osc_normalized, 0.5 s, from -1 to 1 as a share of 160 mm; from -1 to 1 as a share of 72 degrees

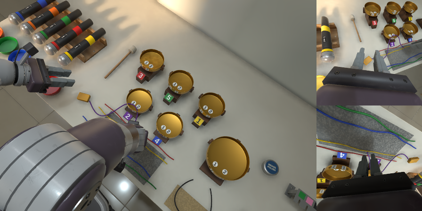R 508 -48 69, 18 24 -95, -62 78 8, 12. L 468 222 150, 73 -24 -65, -31 -95 0, 30. Camera 401 -199 749, 34 22 -91, 71 -69 10

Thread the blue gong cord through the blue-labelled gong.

[-0.181, -0.038, 0.013, -0.263, 0.040, 0.391, 0.73, 0.004, 0.004, -0.004, 0.000, 0.002, 0.002, 0.37]
